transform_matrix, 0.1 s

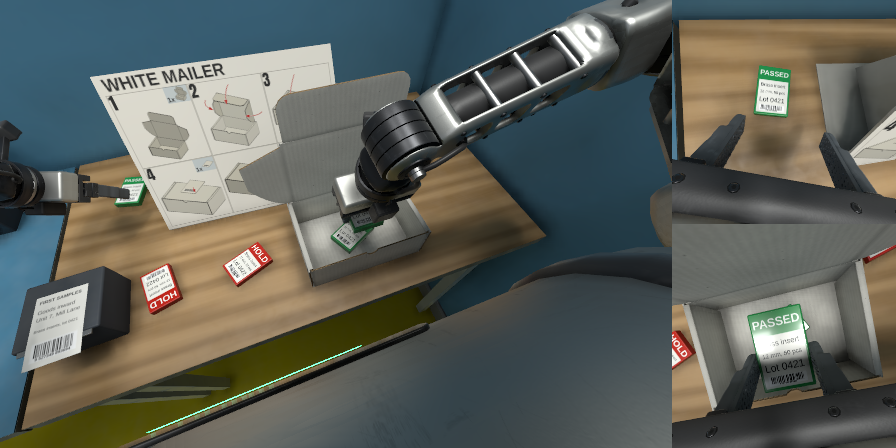R 337 -159 928, 28 -2 -96, -1 -100 2, 55. L 580 311 892, 50 -23 -84, -36 -93 4, 85. Base. Head -20 58. Camera 105 -24 1306, 50 -18 -85, -34 -94 0
right matrix: 0.960 -0.012 0.278 0.337 -0.006 -1.000 -0.021 -0.159 0.278 0.018 -0.960 0.928; gripper: 0.055
left matrix: 0.790 -0.356 0.499 0.580 -0.279 -0.934 -0.225 0.311 0.546 0.039 -0.837 0.892; gripper: 0.085
base: 0.000 0.000 0.000
head: -0.350 1.011

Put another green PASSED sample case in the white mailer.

right matrix: 0.957 -0.001 0.289 0.338 -0.001 -1.000 0.000 -0.156 0.289 0.000 -0.957 0.925; gripper: 0.045
left matrix: 0.795 -0.256 0.551 0.620 -0.210 -0.967 -0.146 0.312 0.570 0.000 -0.822 0.884
head: -0.348 1.009
